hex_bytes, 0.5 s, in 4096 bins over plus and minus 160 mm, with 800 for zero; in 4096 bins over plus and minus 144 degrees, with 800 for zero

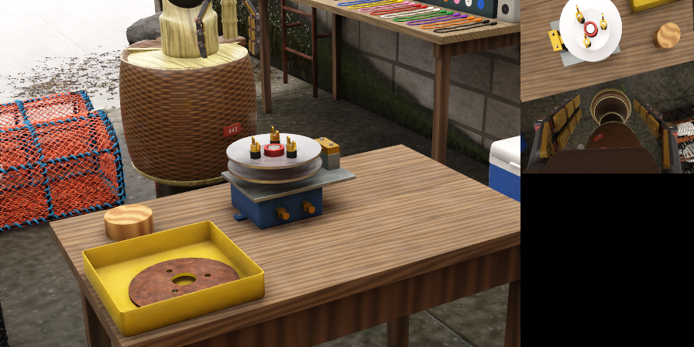R -86 409 1760, 0 100 -1, -97 0 -25, 101. Base. Camera 727, -2 37 93, 100 4 0

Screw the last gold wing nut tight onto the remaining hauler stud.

7FD80B8057FD8007FD3D0800800800
